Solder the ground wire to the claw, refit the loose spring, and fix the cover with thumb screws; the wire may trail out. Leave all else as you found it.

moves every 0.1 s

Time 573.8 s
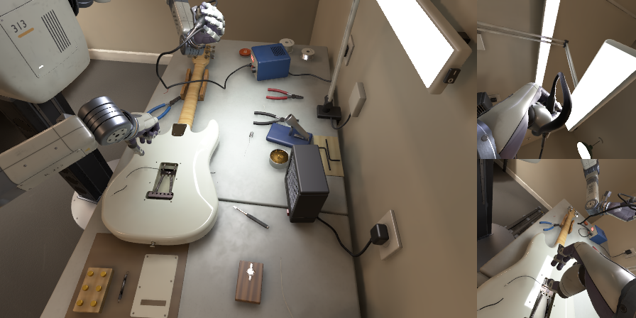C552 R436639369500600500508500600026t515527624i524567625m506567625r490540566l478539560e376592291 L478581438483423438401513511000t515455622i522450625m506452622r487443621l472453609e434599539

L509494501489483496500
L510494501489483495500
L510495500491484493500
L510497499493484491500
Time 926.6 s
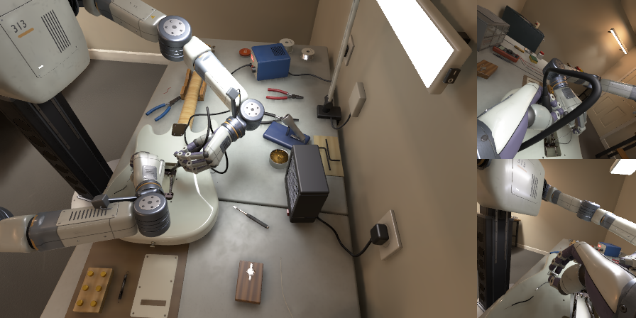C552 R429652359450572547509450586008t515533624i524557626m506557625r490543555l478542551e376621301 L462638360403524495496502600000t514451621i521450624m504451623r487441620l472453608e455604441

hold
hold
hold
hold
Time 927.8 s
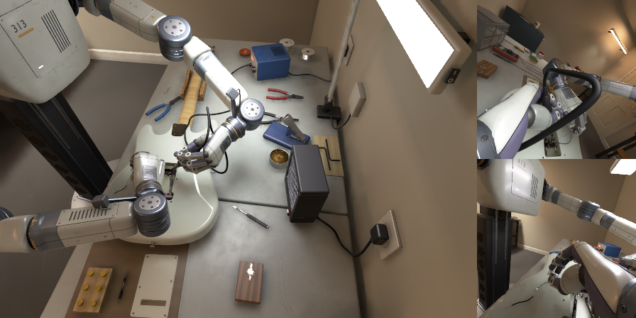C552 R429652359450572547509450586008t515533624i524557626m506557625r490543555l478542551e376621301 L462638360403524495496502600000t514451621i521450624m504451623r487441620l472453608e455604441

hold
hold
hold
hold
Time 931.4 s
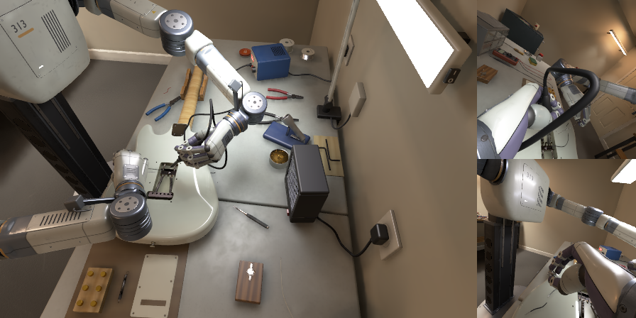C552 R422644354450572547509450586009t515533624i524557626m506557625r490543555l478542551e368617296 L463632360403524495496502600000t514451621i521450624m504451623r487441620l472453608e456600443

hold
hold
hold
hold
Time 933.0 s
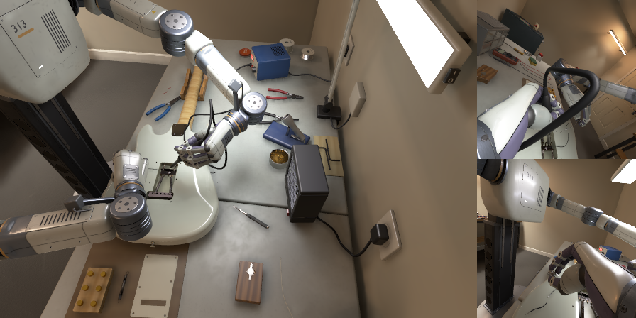C552 R422644354450572547509450586009t515533624i524557626m506557625r490543555l478542551e368617296 L463632360403524495496502600000t514451621i521450624m504451623r487441620l472453608e456600443

hold
hold
hold
hold
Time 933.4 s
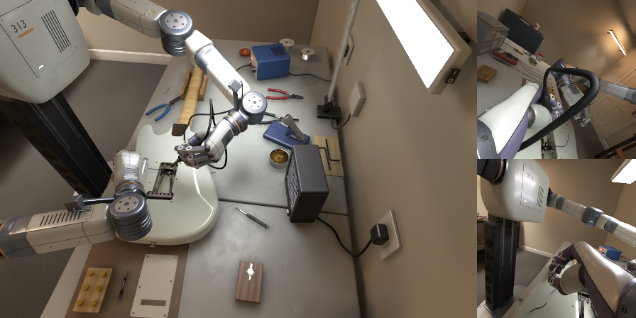C552 R422644354450572547509450586009t515533624i524557626m506557625r490543555l478542551e368617296 L463632360403524495496502600000t514451621i521450624m504451623r487441620l472453608e456600443

hold
hold
hold
hold
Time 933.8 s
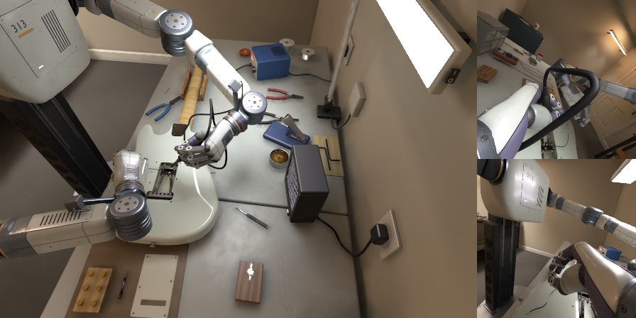C552 R422644354450572547509450586009t515533624i524557626m506557625r490543555l478542551e368617296 L463632360403524495496502600000t514451621i521450624m504451623r487441620l472453608e456600443

hold
hold
hold
hold
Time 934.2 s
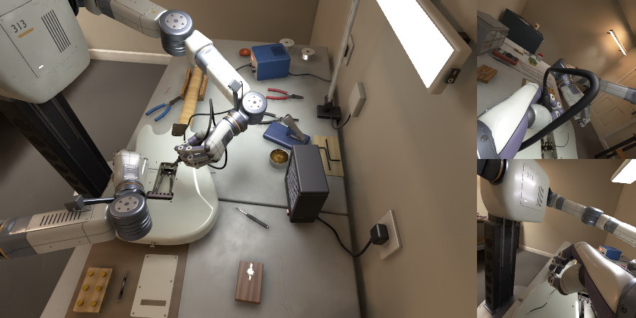C552 R422644354450572547509450586009t515533624i524557626m506557625r490543555l478542551e368617296 L463632360403524495496502600000t514451621i521450624m504451623r487441620l472453608e456600443

hold
hold
hold
hold
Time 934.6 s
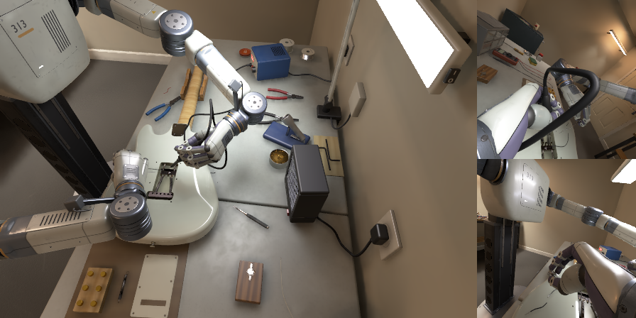C552 R422644354450572547509450586009t515533624i524557626m506557625r490543555l478542551e368617296 L463632360403524495496502600000t514451621i521450624m504451623r487441620l472453608e456600443

hold
hold
hold
hold
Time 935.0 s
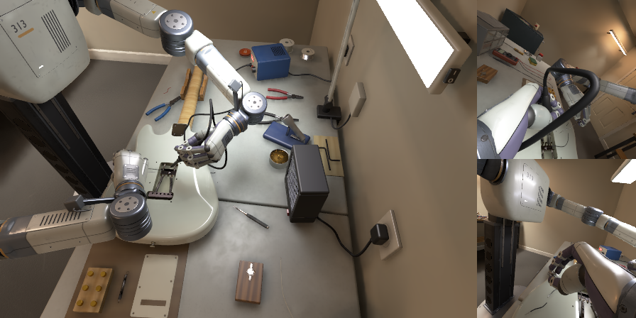C552 R422644354450572547509450586009t515533624i524557626m506557625r490543555l478542551e368617296 L463632360403524495496502600000t514451621i521450624m504451623r487441620l472453608e456600443

hold
hold
hold
hold
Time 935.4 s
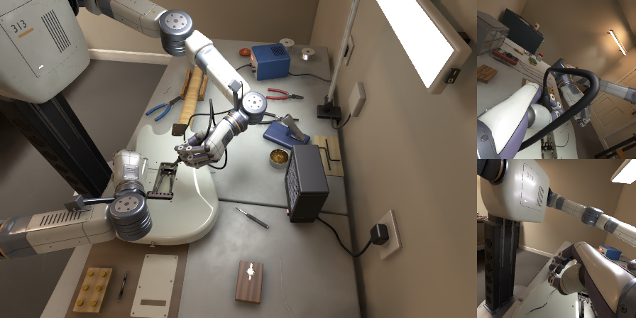C552 R422644354450572547509450586009t515533624i524557626m506557625r490543555l478542551e368617296 L463632360403524495496502600000t514451621i521450624m504451623r487441620l472453608e456600443

hold
hold
hold
hold
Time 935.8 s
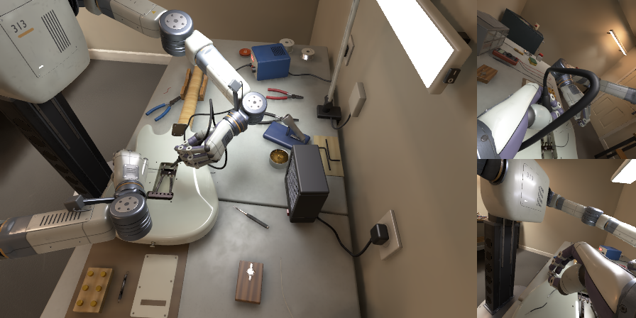C552 R422644354450572547509450586009t515533624i524557626m506557625r490543555l478542551e368617296 L463632360403524495496502600000t514451621i521450624m504451623r487441620l472453608e456600443

hold
hold
hold
hold
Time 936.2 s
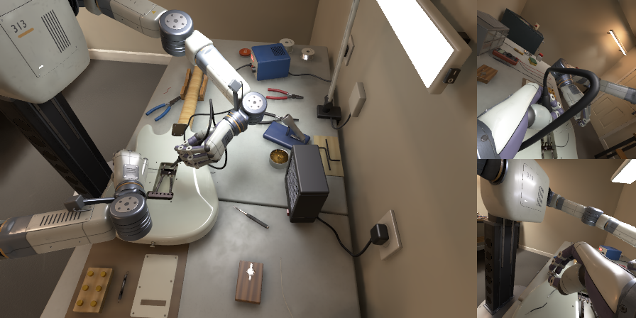C552 R422644354450572547509450586009t515533624i524557626m506557625r490543555l478542551e368617296 L463632360403524495496502600000t514451621i521450624m504451623r487441620l472453608e456600443

hold
hold
hold
hold
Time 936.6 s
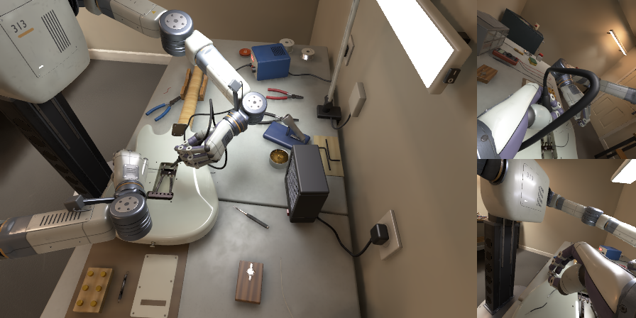C552 R422644354450572547509450586009t515533624i524557626m506557625r490543555l478542551e368617296 L463632360403524495496502600000t514451621i521450624m504451623r487441620l472453608e456600443

hold
hold
hold
hold
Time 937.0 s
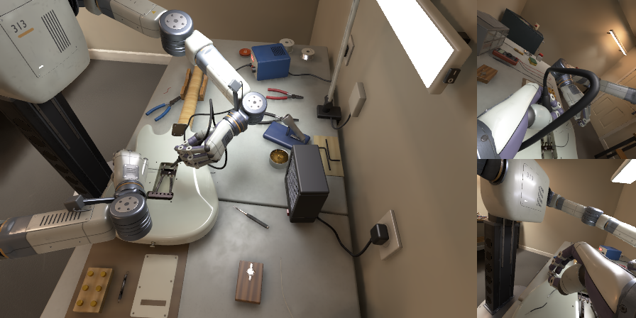C552 R422644354450572547509450586009t515533624i524557626m506557625r490543555l478542551e368617296 L463632360403524495496502600000t514451621i521450624m504451623r487441620l472453608e456600443

hold
hold
hold
hold
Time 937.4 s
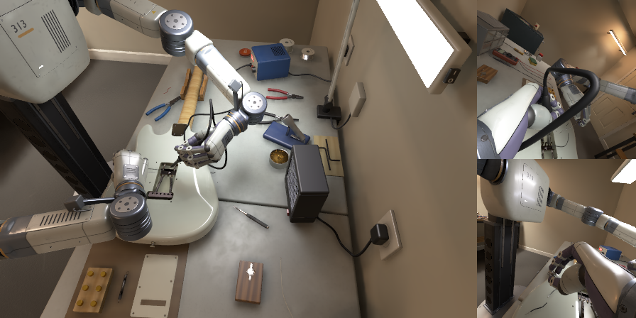C552 R422644354450572547509450586009t515533624i524557626m506557625r490543555l478542551e368617296 L463632360403524495496502600000t514451621i521450624m504451623r487441620l472453608e456600443

hold
hold
hold
hold
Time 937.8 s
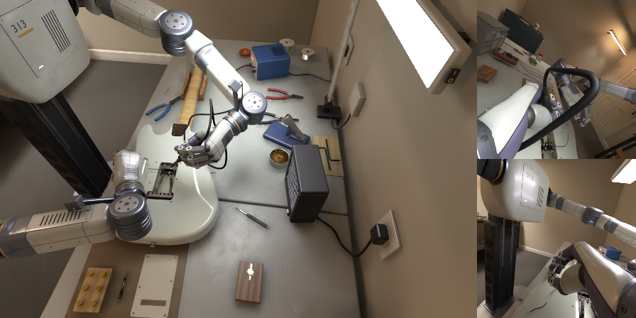C552 R422644354450572547509450586009t515533624i524557626m506557625r490543555l478542551e368617296 L463632360403524495496502600000t514451621i521450624m504451623r487441620l472453608e456600443

hold
hold
hold
hold
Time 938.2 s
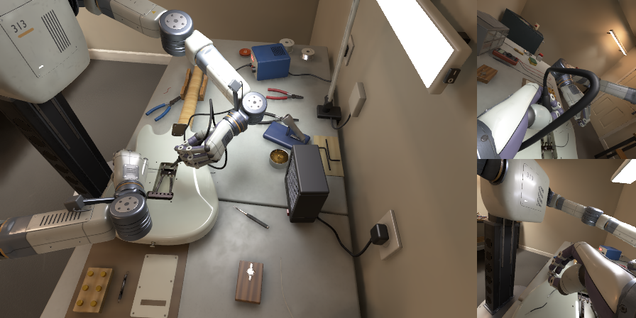C552 R422644354450572547509450586009t515533624i524557626m506557625r490543555l478542551e368617296 L463632360403524495496502600000t514451621i521450624m504451623r487441620l472453608e456600443

hold
hold
hold
hold
